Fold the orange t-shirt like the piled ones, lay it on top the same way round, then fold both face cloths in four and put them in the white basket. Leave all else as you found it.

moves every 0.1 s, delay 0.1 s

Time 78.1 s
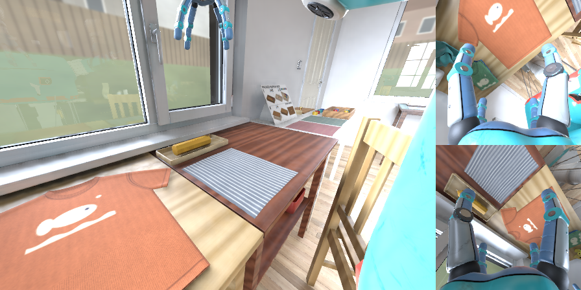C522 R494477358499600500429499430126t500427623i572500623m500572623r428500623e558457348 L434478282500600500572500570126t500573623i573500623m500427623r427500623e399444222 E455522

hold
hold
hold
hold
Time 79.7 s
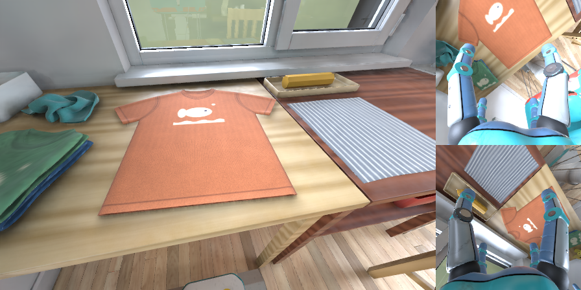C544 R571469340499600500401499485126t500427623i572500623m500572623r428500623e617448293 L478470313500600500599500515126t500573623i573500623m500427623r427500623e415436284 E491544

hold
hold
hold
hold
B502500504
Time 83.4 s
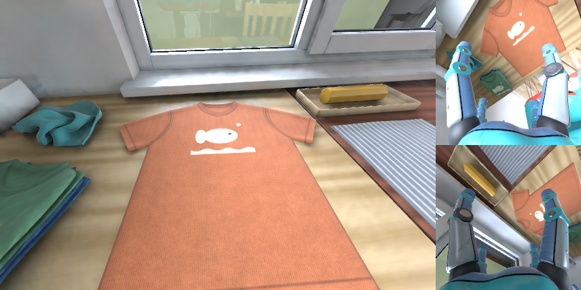C545 R573469338499600500401499487126t500427623i572500623m500572623r428500623e618448291 L480470313500600500599500513126t500573623i580500620m500427623r420500620e416436286 E492545

Li511500492r489500492
Li510500492r490500492
Li507500495r493500495
Li504500497r496500497
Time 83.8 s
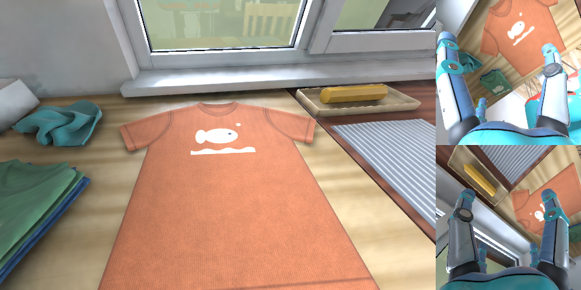C545 R573469338499600500401499487126t500427623i572500623m500572623r428500623e618448291 L480470313500600500599500513126t500573623i594500611m500427623r406500611e416436286 E492545

hold
Ri505500498r495500498
Ri512500494r488500494
Ri517500491r483500491 Li501500499
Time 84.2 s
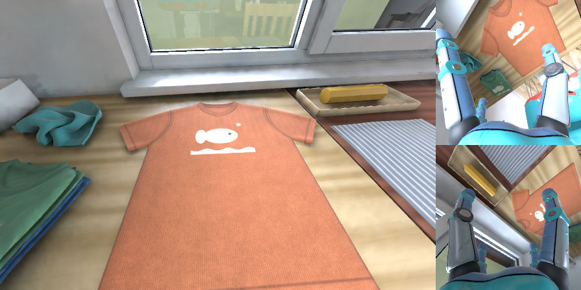C545 R573469338499600500401499487126t500427623i575500622m500572623r425500622e618448291 L480470313500600500599500513126t500573623i595500609m500427623r404500609e416436286 E492545

Ri512500493r488500493
Ri510500493r490500493
hold
Ri505500496r495500496
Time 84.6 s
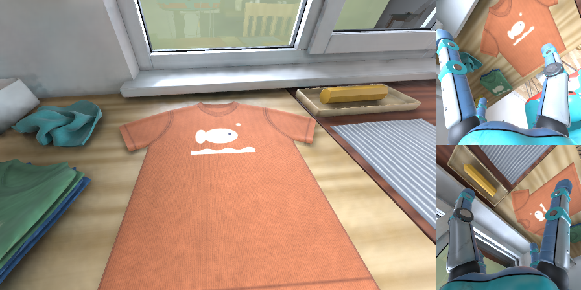C545 R573469338499600500401499487126t500427623i589500614m500572623r411500614e618448291 L480470313500600500599500513126t500573623i595500610m500427623r404500609e416436286 E492545

hold
Ri503500497r497500497 B499500500
Ri503500497r497500497 B490500500
Ri503500497r497500497 B476500500
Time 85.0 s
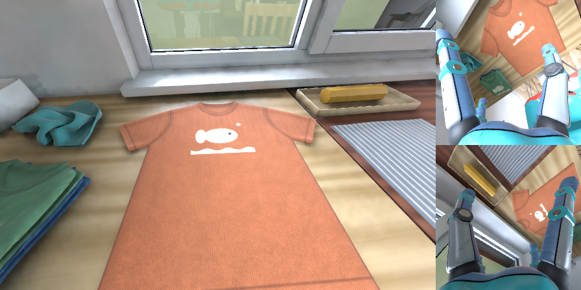C545 R573469338499600500401499487126t500427623i592500612m500572623r408500612e618448291 L480470313500600500599500513126t500573623i595500610m500427623r404500609e416436286 E492545

Ri502500498r496500496 B462501497
B452501495
Ri502500498 B447501496
B446501496
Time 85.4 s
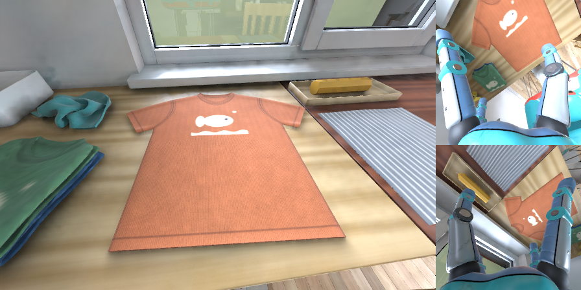C545 R573469338499600500401499487126t500427623i591500613m500572623r408500612e617448294 L480469313500600500599500513126t500573623i595500610m500427623r404500609e415436289 E492545

B451501497
B461501497
B476501497
hold
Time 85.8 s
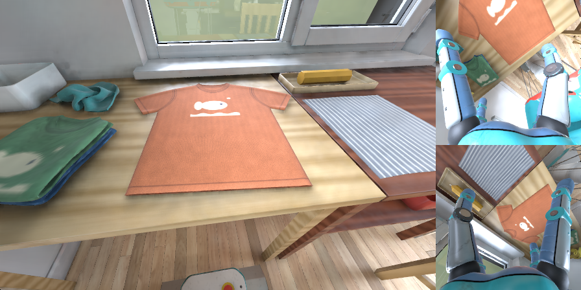C545 R573469338499600500401499487126t500427623i590500614m500572623r408500612e617448293 L480469313500600501599500513126t500573623i595500610m500427623r404500609e415436288 E492545

hold
hold
hold
hold
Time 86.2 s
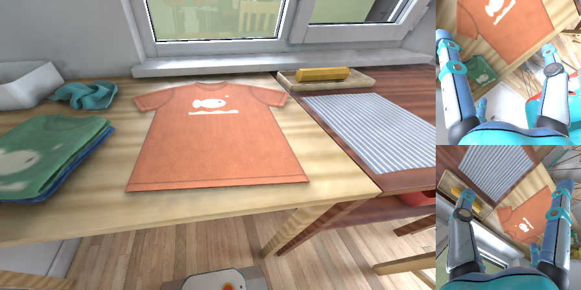C545 R573469338499600500401499487126t500427623i590500614m500572623r408500612e618448291 L480470313500600500599500513126t500573623i595500610m500427623r404500609e416436285 E492545

hold
hold
hold
hold
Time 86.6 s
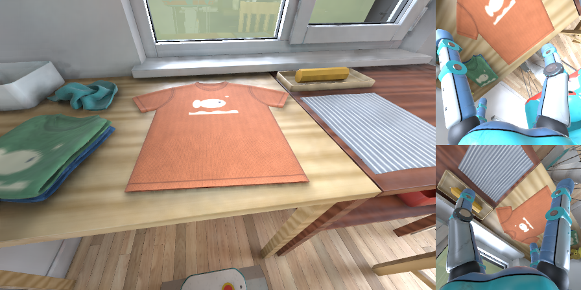C545 R573469338499600500401499487126t500427623i590500614m500572623r408500612e618448291 L480470313500600500599500513126t500573623i595500610m500427623r404500609e416436285 E492545

R497501496500501500500t500502501i506500495m500497501 L499501498500499500500t500498501i501500499m500503501 B500500500
R493505493500503500500t500508503i505500496m500489504r497500497e503498497 L497505498500497500500t500492503i499500500m500512504r501500501e495498498
R490508488500505500500t500504501i505500495m500496502r496500496e504494495 L496508496500496500500t500496501i501500499m500505502r500500499e493498497
R487509485500506500500t500512503i501500499m500481504r498500498e504492494 L496509494500495500500t500488503i499500500m500519504r502500501
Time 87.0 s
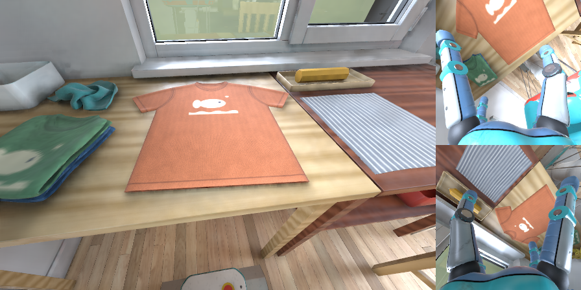C545 R571471337499600500401499490122t500432625i594500611m500567625r408500612e618448291 L479472313500600500599500516122t500568625i593500611m500433625r404500609e415436285 E492545

R485513483500507500500t500498498i502500498m500503497r496500496e504492494 L494512494500494500500t500502498i503500497m500497498r499500499
R483516482500509500500t500503498m500500497e504495495 L493515494500493500500t500497498m500500497
R482517481500509500500t500498497m500506496e502499498 L494517493500492500500t500502497m500494496
R483518481500509500500t500505499m500497498 L494517493500492500500t500497499m500502498
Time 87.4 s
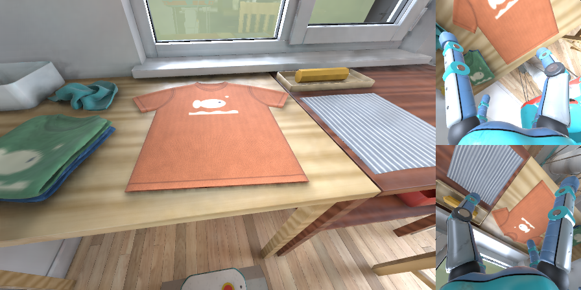C545 R564477330500600500400500502114t500436624i593500611m500563624r408500612e620445288 L477478311500600500597500525114t500564624i592500612m500437625r406500611e411437285 E492545

R484518482500509501500m500498499 L494518493500493500500t500496499
R484519483500509501500t500505500m500493500 L494518493500493500500t500495500m500507500
R484519483500509500500m500495500 L495518493500492500500t500496500m500504500
R485519483499509500500t500506500m500492500 L495519493500492500500t500493500m500507500
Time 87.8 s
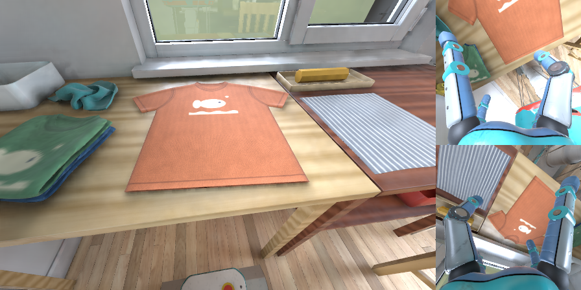C545 R557486323500600501401500515105t500441623i593500611m500559623r408500612e620447289 L474486308500600500593500536105t500560623i592500612m500441623r405500610e406441285 E492545

R486519484500509500500t500509500m500496500 L495520493500493500500t500491500m500504500
R487520485500508500500t500509500m500495500 L495520493500493500500t500492500m500507500
R487520485500508500500t500507500m500495500 L495520493500492500500t500493500m500504500
R487521485500509500500t500506500m500492500 L496520493500492500500t500494500m500508500
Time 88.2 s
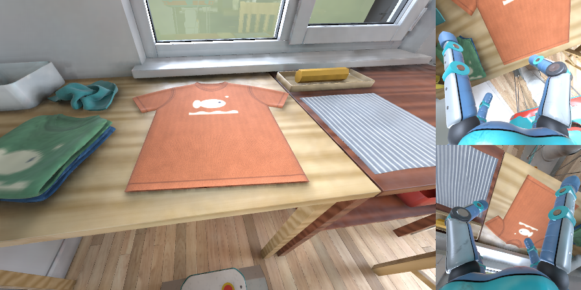C545 R551495316500600500404500528089t500450623i594500611m500553623r408500612e618449291 L472496305500600500589500546090t500550623i592500612m500448623r405500610e403445284 E492545

R488521485500509500500t500505500m500495500 L496520492500493501500t500494500m500504500
R490521486500509501500t500506500m500492500 L496521493500493501500t500494500m500508500
R490521487500509501500t500506500m500495500 L496522493500492500500t500494500m500505500
R490522487500509500500m500492500 L497522493500492500500m500508500
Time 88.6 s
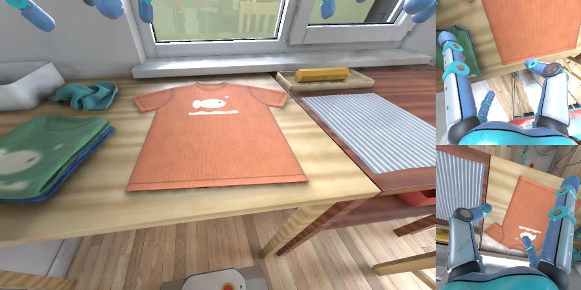C545 R546505311500600500409500541074t500457623i594500611m500545623r408500612e616453294 L470505303500600500583500556075t500543623i592500612m500454623r405500610e401449284 E492545

R491522488500509500500t500505500m500495500 L497522493500492500500t500495500m500505500
R492522488500509500500t500505500m500495500 L498522493500493500500t500495500m500505500
R493522488500507500500t500505500m500495500 L497522493500494500500t500495500m500505500
R493523489500506500500t500505500m500495500e494511505 L497523492500495500500t500495500m500505500e498508500
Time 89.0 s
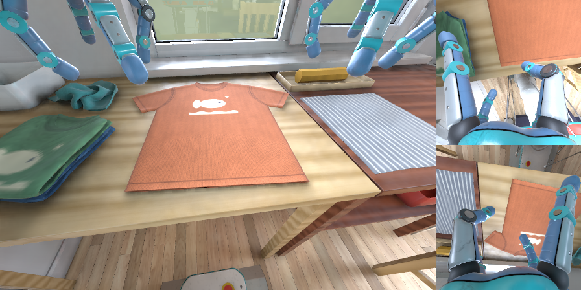C545 R541515306500600500415500553062t500463623i594500611m500539623r408500612e614459296 L469515300500600500576500565063t500537623i593500612m500461623r405500610e399454285 E492545

R493524490500505500500m500495500 L498524493500496500500m500506500
R494524490500504500500t500507498m500490498r497500497 L498524493500497500500t500493498i503500497m500511497r499500499e497518500
R494525490500504500500t500502500m500497500r496500496 L498526492500497500500t500484495i501500499m500523492r501500501e496520500
R494526490500505500500t500506498i501500499m500492498r497500497 L498526492500497500500t500498500i504500497m500503500r499500499
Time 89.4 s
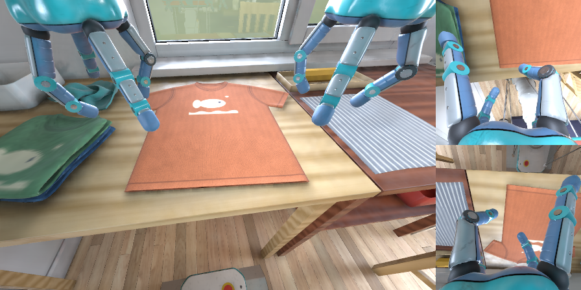C545 R538527302500600500419500559048t500470623i594500611m500531623r408500612e611464299 L467527298500600500572501570046t500530622i592500612m500470622r405500610e398460285 E492545

R495527491500505501500t500499501i502500498m500501501r496500496 L499526493500497500500t500504502m500495503r498500498
R496527492500504501500t500499500m500500501 L499527493501497500500m500491504
R497523493500503500500t500498501i503500497r497500497 L499525493501498500500t500503501r497500497
R497520494500503500500t500501500m500499500r496500496 L499521494500498500500m500499500
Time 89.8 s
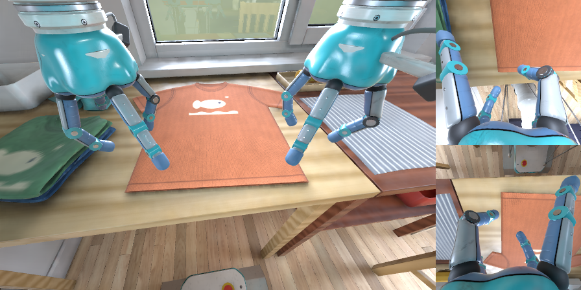C545 R536539299500600500423500564046t500470623i594500611m500530623r408500612e608473300 L467539295500600500568500573046t500530623i594500610m500471623r406500611e398468285 E492545

R498516495500503500500t500501500i502500498m500499500r497500497 L500515495i502500498
R499511496 L500511496500499500500
R500505498 L500505498i502500498
Ri502500498
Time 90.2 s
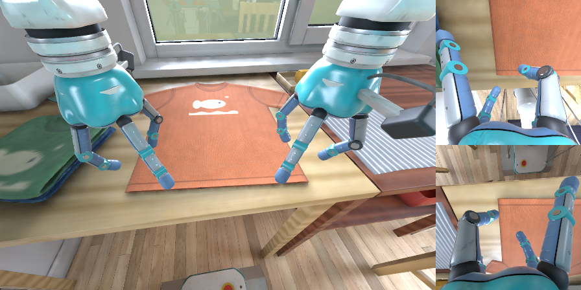C545 R536546297500600500426500567045t500471623i593500611m500529623r408500613e607478300 L467546293500600500567500574047t500530623i594500610m500470623r406500610e398473285 E492545

hold
Ri502500498m500501500
Ri502500498
Ri504500496
R500498499 L500498499
R500497499
L500498499
L500498499
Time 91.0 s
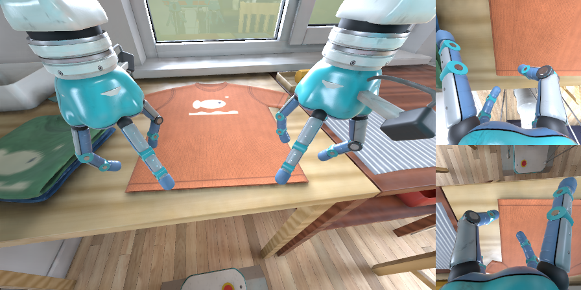C545 R536546297500600500425500567046t500471623i592500612m500530623r409500613e607479300 L467546293500600500567500574047t500530623i594500610m500470623r406500610e398473285 E492545

hold
hold
R500502499 L500502499
R500505499 L499505499
R499509499 L499509498
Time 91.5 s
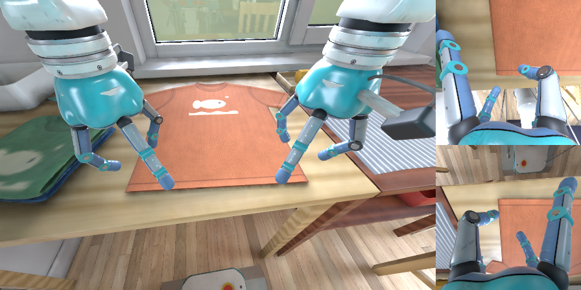C545 R536546297500600500425500567046t500471623i592500612m500530623r409500613e607479300 L467546293500600500567500574047t500530623i594500610m500470623r406500610e398473285 E492545

R499512499 L499512498
R499516500 L499515498
R499517500 L499517498
R499516500 L499516498
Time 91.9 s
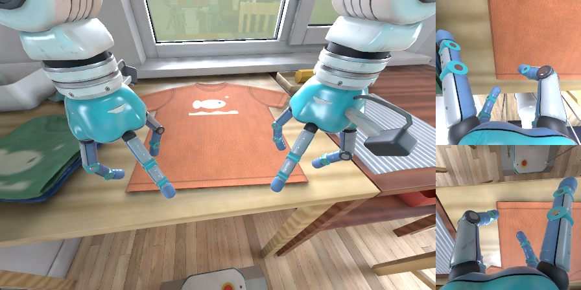C545 R535552297500600500425500567046t500471623i592500612m500530623r409500613e606482300 L466552293500600500567500574047t500530623i594500610m500470623r406500610e398477284 E492545

R500514499 L500514499
R500510500 L500510499
R499507500 L499507499
hold
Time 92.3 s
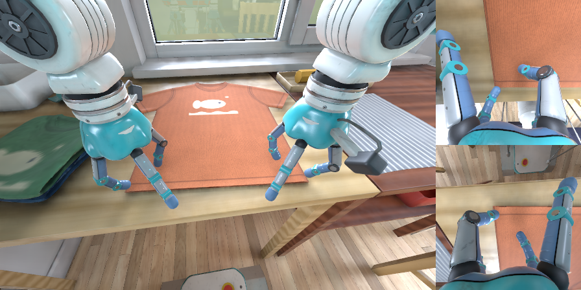C545 R535558297500600500425500567046t500471623i592500612m500530623r409500613e605487299 L466558293500600500567500574047t500530623i594500610m500470623r406500610e398481284 E492545

R500500499 L500500499
hold
R500499499500501500500
R500498499
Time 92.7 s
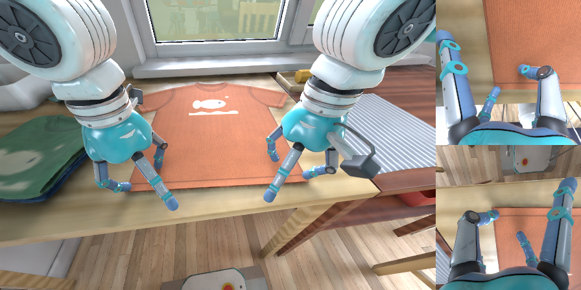C545 R535559297500600500425500567046t500471623i592500612m500530623r409500613e605487299 L466559293500600500567500574047t500530623i594500610m500470623r406500610e398482284 E492545

hold
L500499499
R500500500 L500500499
R500501500 L500501499
R500501499 L500501499
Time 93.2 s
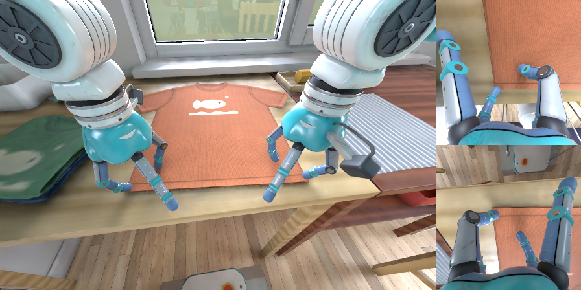C545 R535559297500600500426500567046t500471623i592500612m500530623r409500613e605487299 L466560293500600500567500574047t500530623i594500610m500470623r406500610e398482284 E492545

R500501499 L500501499
R500501499 L500501500
R500501499 L500502500t500499500
R500502499 L500502499
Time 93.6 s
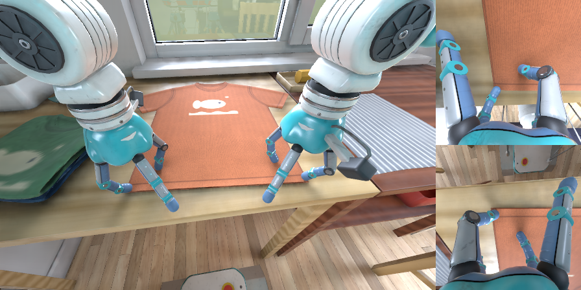C545 R535561297500600500426500567046t500471623i592500612m500530623r409500613e605488299 L466560293500600500567500574047t500530623i594500610m500470623r406500610e399482284 E492545

hold
R501502499 L500501499500500500500
hold
R501501499
Rt500499501 Lt500501500
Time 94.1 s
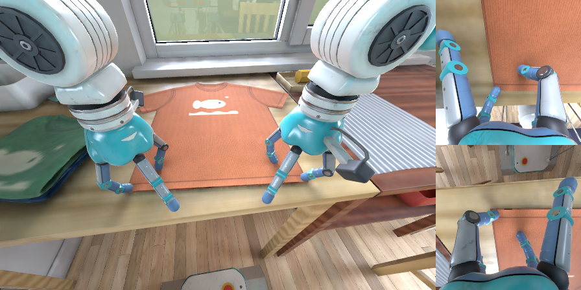C545 R535561298500600500426500567045t500471623i592500612m500530623r409500613e605488299 L466560293500600500567500574046t500529623i594500610m500470623r406500610e399483284 E492545

hold
Rm500500501 Lt500501501
hold
Lm500501501
Rt500501500r495500496 Lt500499500i502500498m500503500r498500498
R500501500t500507498i503500497m500490498r496500497 Lt500492498i501500499m500512497r499500499
R499501500t500515494i501500499m500480492r499500499 L501501500t500483493i499500501m500524490r501500501
R499501501t500524488i499500501m500467482r503500502 L501501501t500474487i497500503m500534480r503500503
R499500501t500526484i497500502m500465475r505500504 L501500501t500476486i495500504m500531479r505500504
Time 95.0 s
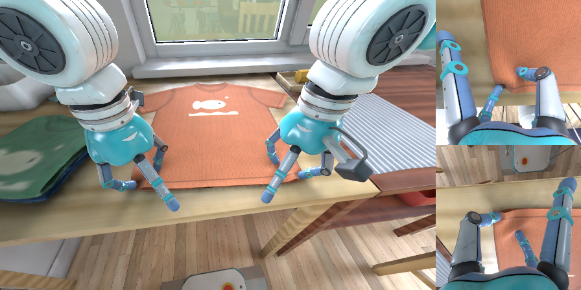C545 R534561298500600500426500567030t500478621i591500613m500522621r406500611e604489299 L466561293500600500567500574028t500522621i594500611m500481620r407500611e399483284 E492545

R499499501t500517491i497500503m500478486r505500504 L502499501t500487494i494500505m500515492r506500504
R499500501t500507499i496500503m500492498r505500504 L502500501t500494499i494500504m500506499r505500504
R498501501t500504501i495500503m500496501r506500504 L501501501t500494499m500505500r505500503
R498501500t500505499i497500502m500494499r505500504 L501501501m500504500r505500503
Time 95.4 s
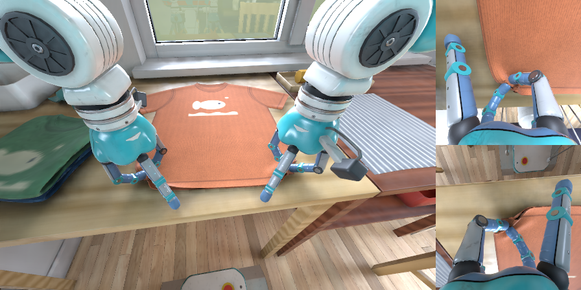C545 R534562298500600500426500567000t500492616i588500615m500504613r411500615e604489299 L467561294500600500567500574000t500509618i587500616m500496614r413500616e400483284 E492545

R498501500t500505499m500497501r504500503 L501501501t500496498i504500497m500500502r501500500
R499501501t500505499i498500501m500498502r503500502 L502501501t500502503i507500495m500494506r492500494
R499501501t500503500i501500499m500501503r499500499 L502501501t500506504i511500492m500490507r489500492
R498502502t500500501i507500495m500506505r492500494 L501501502t500503505i513500490m500490506r489500492
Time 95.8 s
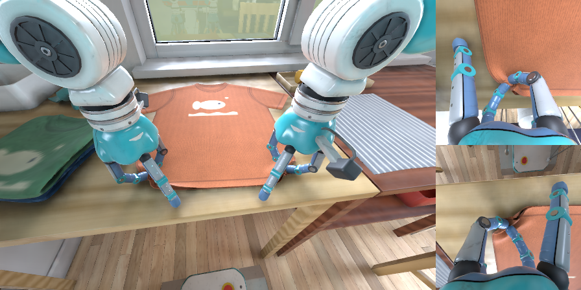C545 R533562299500600500426500567000t500491619i584500618m500504616r416500618e603489300 L467562294500600500567500574001t500508618i584500618m500494617r414500617e400484284 E492545

R498502502t500495504i510500493m500509506 L501502502t500506504i508500493m500493505
R498501502t500497504i510500492m500505504r489500491 L501502501t500504504i507500494m500496504
Rt500501502i505500495m500501501r494500495 L501502501t500500502i503500497m500499501
R499502501t500507497i501500499m500492495r499500500 L502502502t500492497i498500501m500510494r502500502
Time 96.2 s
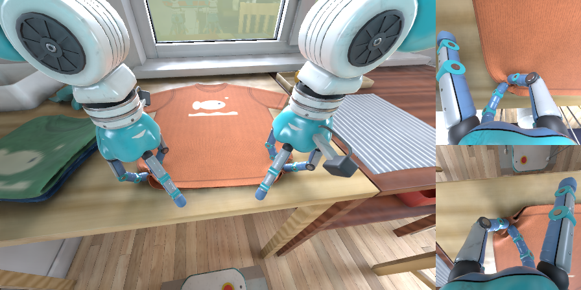C545 R533562300500600500426500567002t500492620i593500612m500507620r409500613e602489300 L468561295500600500567500574004t500508620i594500611m500491620r404500609e401483285 E492545

R498502502t500515491i498500501m500480486r505500504 L502502502t500483489i495500504m500524482r505500504
R498501502t500521484i497500503m500471475 L501501501t500477481i495500504m500533470r506500505
R499500501t500522482i496500503m500469470r505500504 L501501501i495500504m500533470r505500504
R499500501t500521482i497500502m500469469r506500504 L502501502t500478481i495500504r505500504
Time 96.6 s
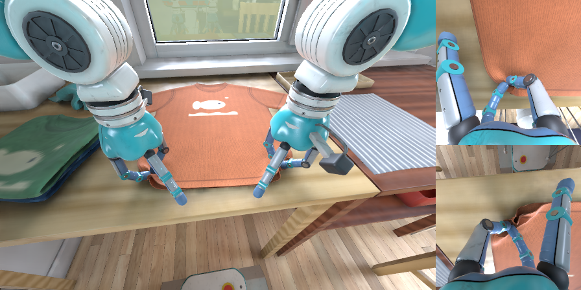C545 R532562300500600500426500567000t500497619i590500614m500506619r410500613e601489300 L469561295500600500567500574000t500504619i591500612m500491620r408500612e401483285 E492545

R499501501i497500502r506500504 Li494500504r505500504
Ri496500503r506500504 Li494500504r506500504
Ri496500503r506500503 Li494500503r504500503
Ri497500502 Li494500503
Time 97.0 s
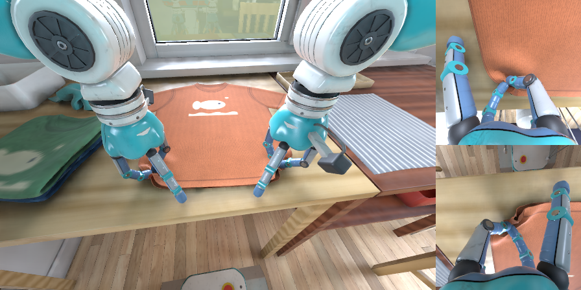C545 R532562300500600500426500567000t500497619i586500617m500505619r416500618e601489300 L469561296500600500567500574000t500504619i585500617m500491620r413500616e402483285 E492545

Ri499500500r504500502 Li494500503r502500501
Ri501500499r504500502 Li495500503r501500500
Rr504500502 Li496500502
Lr502500501
